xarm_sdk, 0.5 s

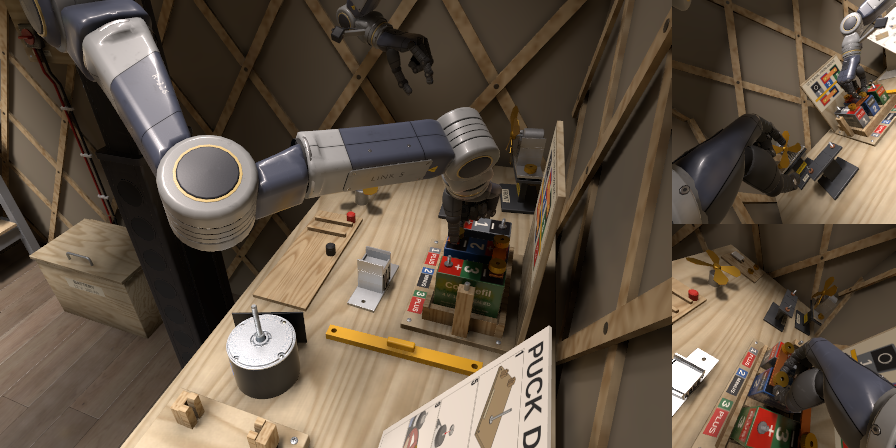R 520 -3 132, 0 -1 -100, 8 100 -1, 7, tips 15 33 124, 15 67 125, 6 44 70, -9 40 62, -21 39 56. L 364 346 260, 48 -21 -85, -78 35 -52, 31, tips 15 -15 125, 15 -78 125, 6 -43 74, -10 -41 66, -22 -39 59. Base. Camera 579 -625 574, -34 75 -57, 92 38 -5
right.set_servo_cartesian([519.8, -3.5, 131.8, -179.6, 0.1, 175.3])
right.set_gripper_position(65)
right.move_thumb(14.7, 33.0, 124.0)
right.move_index(15.2, 67.1, 125.3)
right.move_middle(6.5, 43.6, 69.9)
right.move_ring(-9.4, 39.9, 62.0)
right.move_little(-20.6, 39.5, 56.0)
left.set_servo_cartesian([363.6, 345.7, 260.2, -148.5, 0.1, -113.8])
left.set_gripper_position(271)
left.move_thumb(15.2, -15.1, 124.6)
left.move_index(15.0, -78.2, 125.5)
left.move_middle(6.1, -43.3, 74.2)
left.move_ring(-9.8, -40.6, 65.7)
left.move_little(-21.6, -38.7, 59.4)
base.move(0.0, 0.0, 0.0)

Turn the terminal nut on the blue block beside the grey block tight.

right.set_servo_cartesian([520.2, -3.1, 132.3, -180.0, -0.2, 126.3])
right.set_gripper_position(0)
right.move_thumb(16.5, 43.9, 120.7)
right.move_index(16.8, 55.1, 122.4)
right.move_middle(6.5, 43.7, 64.5)
right.move_ring(-10.0, 40.4, 57.7)
right.move_little(-20.9, 40.5, 52.5)
left.set_servo_cartesian([363.8, 345.8, 260.3, -148.5, 0.1, -113.8])
left.set_gripper_position(269)
left.move_thumb(15.1, -14.6, 124.6)
left.move_index(15.0, -78.0, 125.5)
left.move_middle(6.1, -43.8, 73.6)
left.move_ring(-9.9, -40.7, 64.9)
left.move_little(-21.3, -38.8, 58.6)
base.move(0.1, 0.1, 0.0)
